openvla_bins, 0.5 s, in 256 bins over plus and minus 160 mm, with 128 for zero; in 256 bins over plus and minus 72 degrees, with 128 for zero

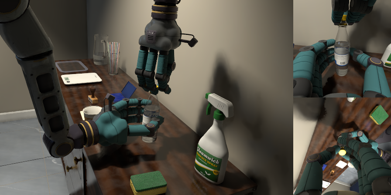R 41 -41 932, -6 92 39, -55 29 -78, 14, tips 0 -22 230, 37 -4 229, 0 20 235, -37 14 234. L 16 70 984, 81 -18 56, 58 35 -74, 50, tips 0 40 231, 37 -36 233, 0 -38 234, -37 -38 234. Camera 548, 6 -92 -39

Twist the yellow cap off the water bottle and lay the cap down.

129 125 127 128 127 127 0 128 121 132 128 131 130 128 131 129 128 130 129 128 128 128 128 128 128 45 128 128 128 128 128 128 128 128 128 128 128 128
